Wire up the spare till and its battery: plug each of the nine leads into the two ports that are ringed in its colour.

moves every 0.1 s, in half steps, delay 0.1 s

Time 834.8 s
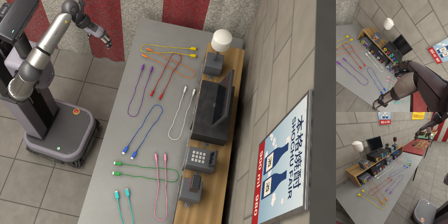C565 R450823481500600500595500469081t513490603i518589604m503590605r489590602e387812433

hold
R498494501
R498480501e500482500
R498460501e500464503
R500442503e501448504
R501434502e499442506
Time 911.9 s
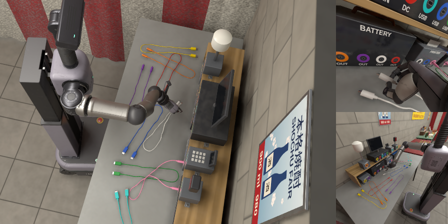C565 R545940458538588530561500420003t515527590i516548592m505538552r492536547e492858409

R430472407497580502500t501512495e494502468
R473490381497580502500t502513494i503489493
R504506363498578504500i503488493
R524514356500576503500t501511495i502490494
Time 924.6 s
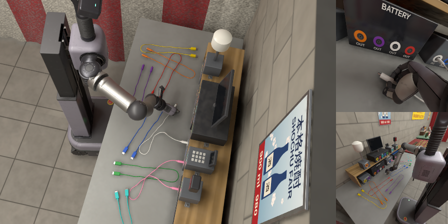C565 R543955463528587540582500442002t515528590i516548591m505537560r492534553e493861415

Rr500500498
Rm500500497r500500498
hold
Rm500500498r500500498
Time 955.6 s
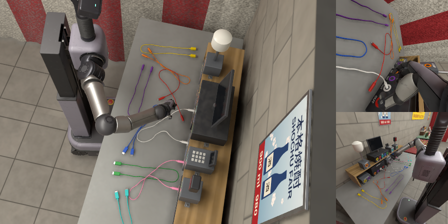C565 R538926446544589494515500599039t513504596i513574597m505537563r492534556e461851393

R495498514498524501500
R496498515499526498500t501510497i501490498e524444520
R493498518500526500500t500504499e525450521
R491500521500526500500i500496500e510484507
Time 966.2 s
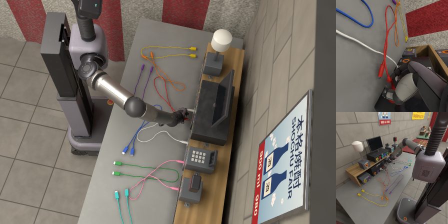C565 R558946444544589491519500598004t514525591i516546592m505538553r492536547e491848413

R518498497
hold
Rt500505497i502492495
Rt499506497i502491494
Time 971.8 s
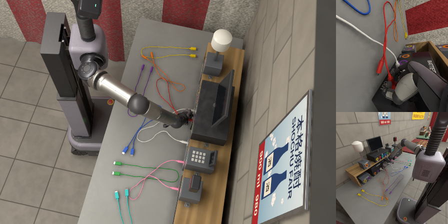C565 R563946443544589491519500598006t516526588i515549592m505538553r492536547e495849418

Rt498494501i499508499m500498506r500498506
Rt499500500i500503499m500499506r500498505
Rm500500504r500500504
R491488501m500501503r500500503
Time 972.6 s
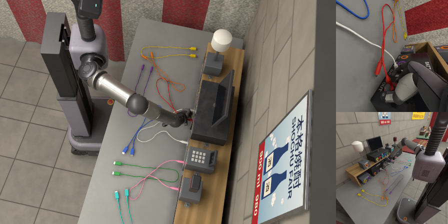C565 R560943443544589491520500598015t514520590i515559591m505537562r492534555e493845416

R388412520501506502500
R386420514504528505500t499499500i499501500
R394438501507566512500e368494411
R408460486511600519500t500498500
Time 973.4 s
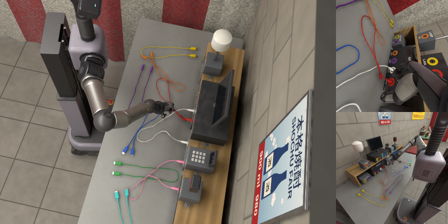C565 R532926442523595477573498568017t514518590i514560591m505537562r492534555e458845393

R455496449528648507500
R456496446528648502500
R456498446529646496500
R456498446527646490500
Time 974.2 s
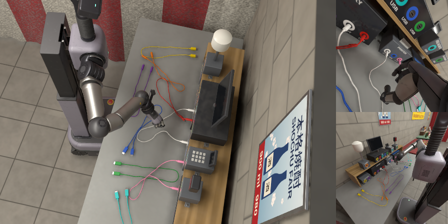C565 R516925427500600499568500427018t514518590i514560591m505537562r492534555e454854391

R435500456506646471500
R443500462501626474500
R457500475497592482500
R474498484497558490500
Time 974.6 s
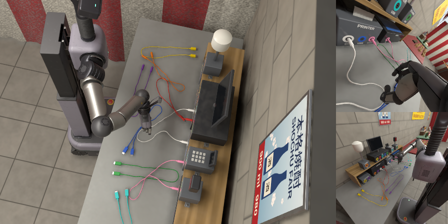C565 R507925420515599500499500400018t514518590i514560591m505537562r492534555e457853392

R484498492498538494500
R489500498499528496500e502514499
R490500500499524496500e494534495
R490500497499522496500
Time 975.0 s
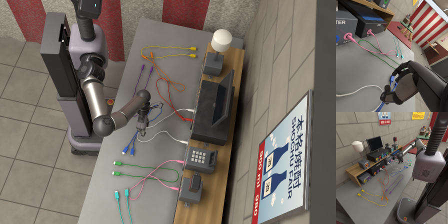C565 R504925418519598494471499404018t514518590i514560591m505537562r492534555e459853392

R491498494498518497500
R492498493498514497500
hold
hold
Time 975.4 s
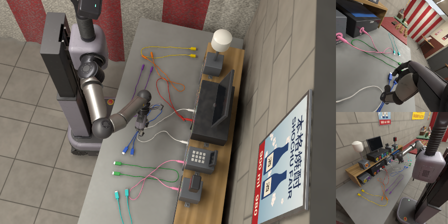C565 R502925417520598491461499408018t514518590i514560591m505537562r492534555e456859391

hold
hold
hold
hold
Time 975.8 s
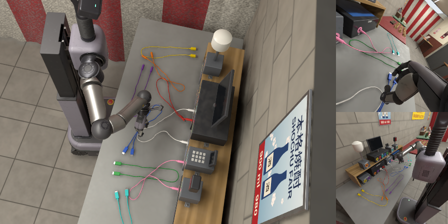C565 R502925416520598490460499408018t514518590i514560591m505537562r492534555e456859391

hold
hold
R502498503
hold
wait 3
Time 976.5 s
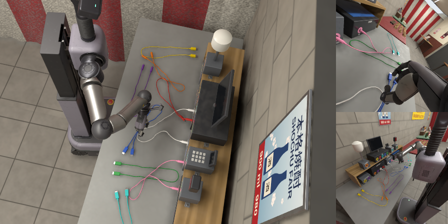C565 R503925416520597490460499409018t514518590i514560591m505537562r492534555e456859391

R530498498
R560498491t500506499i501495499m500500499r500500499
R584498486t500502500i500498500m499500500r500500501
R587498486t500508498i501493498m500500499r500500499
R565498490t500498501i500500501m500500501r500500501
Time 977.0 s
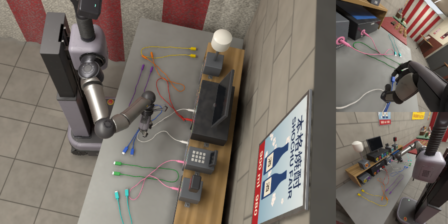C565 R511925415520598490460499409013t514521590i514558591m505537562r492534555e463858393

Rt500498501i500501501
Rm500500501
Re498510497
hold
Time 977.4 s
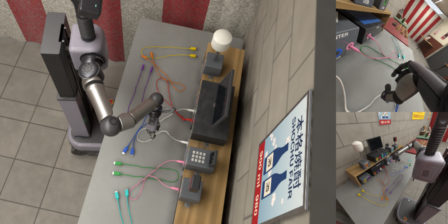C565 R517925413520598490460499409014t514520591i514558591m505537563r492534556e465857394

hold
hold
R500498503
hold
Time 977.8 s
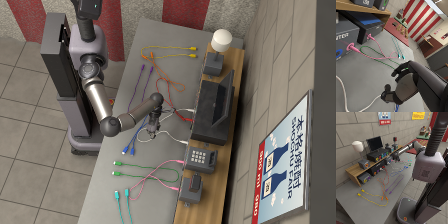C565 R517925413520597490460499409015t514520591i514558592m505537563r492534556e465858394

Re501492502
hold
Re508468504
Re513460508
Re514452509
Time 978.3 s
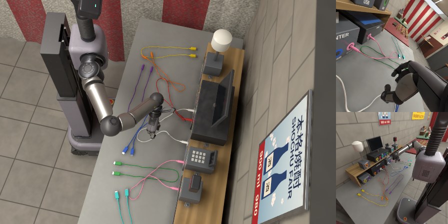C565 R517925414520598490460499408015t514520591i514558592m505537563r492534556e466857394

Re517454513
Re513458511
R502498499506500515500
R504498499514500532500
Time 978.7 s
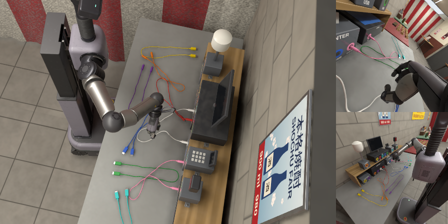C565 R517925414520598491460499408015t514520591i514558592m505537563r492534556e468850396

R508494507521500549500
R509488523524498557500
R509474560518492539500
R510458599509484513500
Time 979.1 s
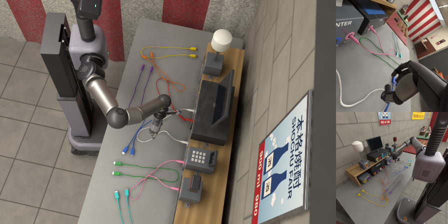C565 R518925415496600501460499408015t514520591i514558592m505537563r492534556e473846399

R509448627502480489500
R507444639497478480500
R503452619497482480500
R503462592497486482500
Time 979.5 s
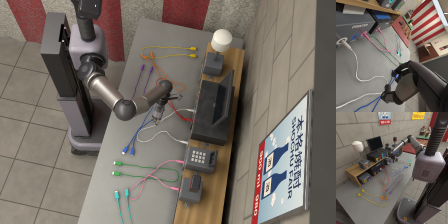C565 R520917433499600502470501405015t514520591i514558592m505537563r492534556e481841406

R501472569498490487500
R501478556499492488500
R500484562500488493500e524436564
R500480562500488493500e517364631
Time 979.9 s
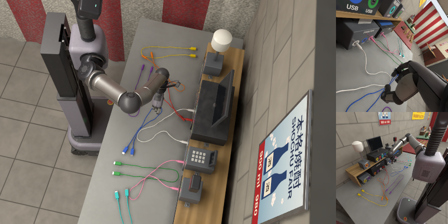C565 R521913444506600501476502403015t514520591i514558592m505537563r492534556e486836412

R503470572498488487500e498320697
R506458582496490481500e473326725
R507448599495488476500e453366725
R508444616496484474500e439406708
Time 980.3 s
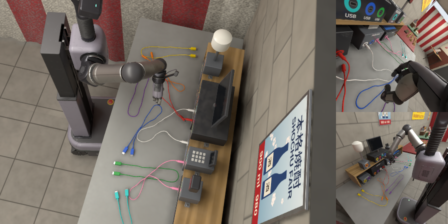C565 R522909457512599500483503401015t514520591i514558592m505537563r492534556e488814436

R508444630496480474500e429438685
R507446639494480472500e427462662
R504452631495480476500e433478628
R503460609497484480500e445488597
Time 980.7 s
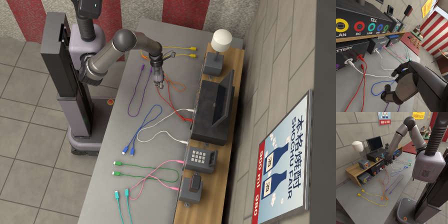C565 R524900476527596499493501400015t514520591i514558592m505537563r492534556e479801467

R502472578498488487500
R500484544499492491500
hold
hold
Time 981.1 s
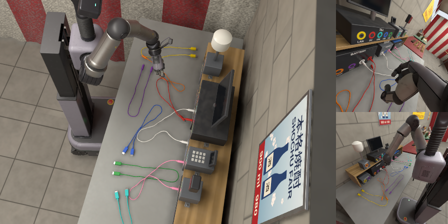C565 R525896488534594500500500400015t514520591i514558592m505537563r492534556e472800480

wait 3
R498500501501500502500
R492508503505500506500
R485518506512502513500e504502492
R477530512520502520500e506502491
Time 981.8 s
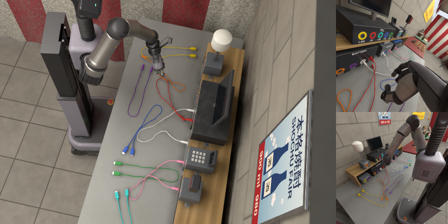C565 R525896489534594500500500400015t514520591i514558592m505537563r492534556e472800480

R469540518529504526500e507502490
R461548528538504532500e514502485
R455552537548506535500e517502480
R457550549558506535500e520504476
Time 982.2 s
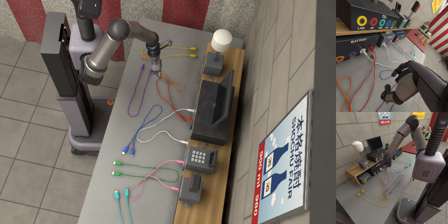C565 R520901491522597513498514401015t514520591i514558592m505537563r492534556e473800479

R462546560564508530500e522506472
R472538567572512524500e524506468
R489528570575516515500e527508466
R511518566576522502500e529510462
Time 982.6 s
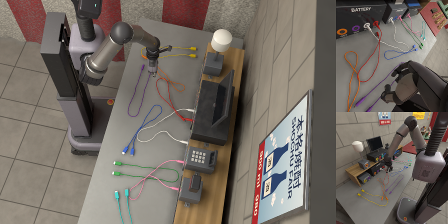C565 R513909501507590543489544411015t514520591i514558592m505537563r492534556e476801475

R534510554572528490500e529512459
R558504532565536477500e531514458
R580502504551546468500e530516456
R592504467535554460500e530516456
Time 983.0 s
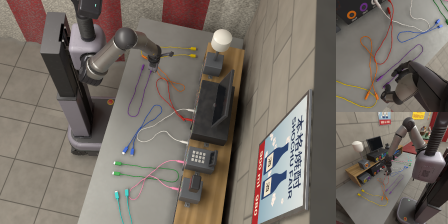C565 R517911511517566573480575437015t514520591i514558592m505537563r492534556e480802469

R596510428514560458500
R587520385492566459500e527520456
R565532348471568467500e527522456
R540540320455570479500e525522457
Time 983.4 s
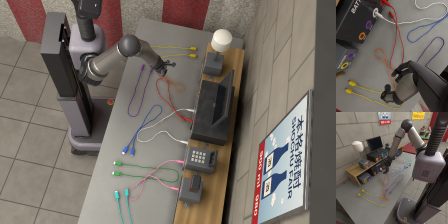C565 R533911503551549571482587454015t514520591i514558592m505537563r492534556e485805462

R508542294442570495500e523522456
R476542277435572510500e518520457
R443536269433574524500e514518458
R413530279437574536500e511516460
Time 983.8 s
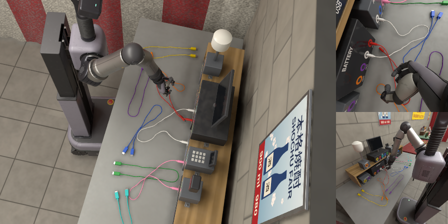C565 R537918472575558533469575441015t514520591i514558592m505537563r492534556e488808455

R388520299441570545500e509516461
R371512329451564551500e507514462
R363504360458560555500e505514466
R364498391468554555500e505514469
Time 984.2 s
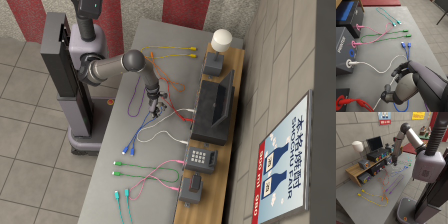C565 R522923438564576485433545441015t514520591i514558592m505537563r492534556e489811448

R374494419476548552500e503514473
R390490441483540547500e502512476
R409490460488534538500e501510482
R431490473491526529500e502508486
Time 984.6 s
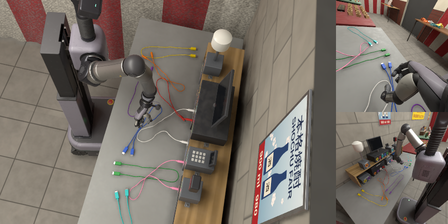C565 R501923422533586460411514457015t514520591i514558592m505537563r492534556e490813443

R454492484494518519500e501504492
R474494492
hold
hold
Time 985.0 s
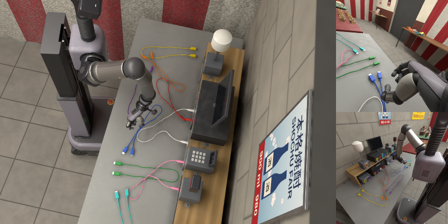C565 R491922418516587454405501468015t514520591i514558592m505537563r492534556e490813441

hold
hold
R497518485500516500500t500498500i500503500
R494540468500534500500
R490574445500556500500
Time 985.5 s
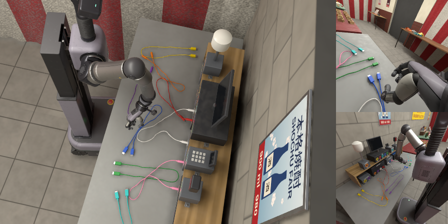C565 R490922418515587454405500470015t514520591i514558592m505537563r492534556e490814441

R489598434500570500500
R488600442500564500500
R489586458500550500500
R492556476
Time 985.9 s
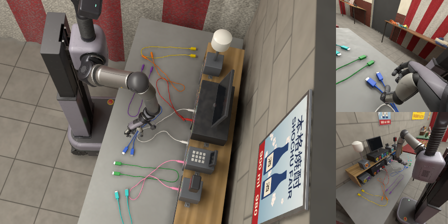C565 R488935409499588452400500501018t514518591i514561592m505537563r492534556e494827430

R496530491499514498500
hold
hold
hold
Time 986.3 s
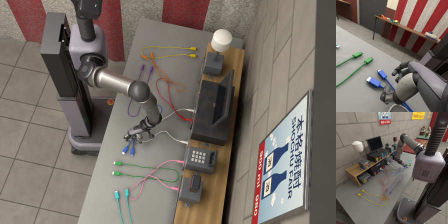C565 R487942406493587452401500514018t514518591i514561592m505537563r492534556e496834426

hold
R497514490500498500500t500501500
R496532478500496500500t500503499i500497499m500500499r500500499
R494550465500494500500t500502500i500498500
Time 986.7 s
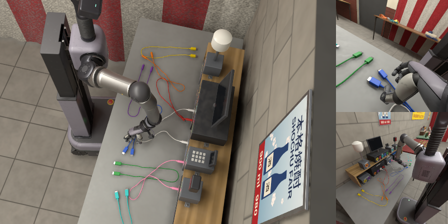C565 R487944405494587452401500514018t514519591i514561592m505537563r492534556e496835425

R495560462500494500500t500503499i500497499
R495558469t500499500i499500500
R496548481t500503499i500497499
R497530490t500498501i500500501m500500501r500500501
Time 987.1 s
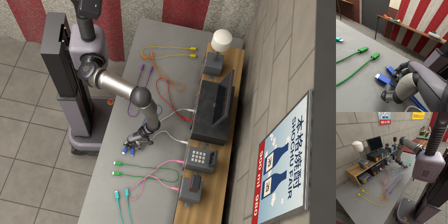C565 R487952399494587452401500511014t514521590i514558591m505537562r492534555e497843423

R499520496t500502500i500499502m500500499r500500499
Rt500504499i500497501m500500497r500500498
R504518495t501509497i500494500m500500497
Rt501508497m500500497r500500498
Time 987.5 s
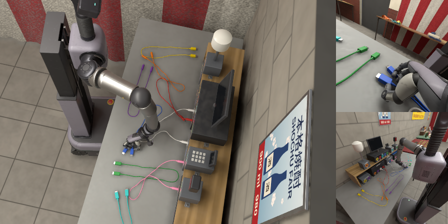C565 R485953399493587452401498511008t514525589i516554587m505537560r492534553e497846423

Rt501506498i500494501m500500497r500500498
Rr500500498
Rt500505498m500500497r500500498
Rt500506498i500494501r500500498
Ri500493501m500500498r500500498
Rm500500498r500500498
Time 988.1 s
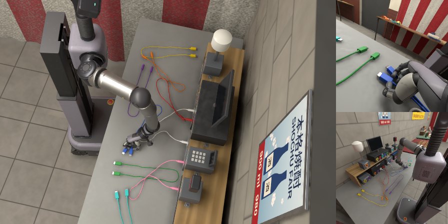C565 R485953399493587452401498511006t515527589i516553588m505537555r492534550e497846423

Rr500501498
Rm500501498
hold
R508516494
R512506493t501507497r500501499
R520496493
R534496492
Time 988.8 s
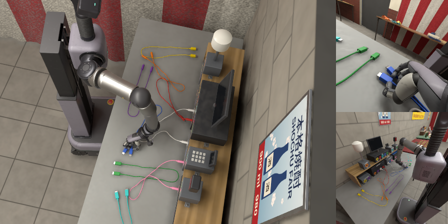C565 R485953399493587452401498511006t515527589i515553588m505538553r492535548e497845423

R542498494i501491497r500501499
R540506498
R530514500
R518514501
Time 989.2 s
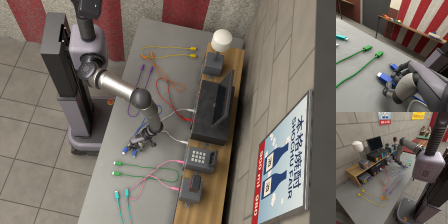C565 R491953398494588452401499511006t515527589i515553591m505538553r492536547e497845423

R513512501
hold
hold
hold
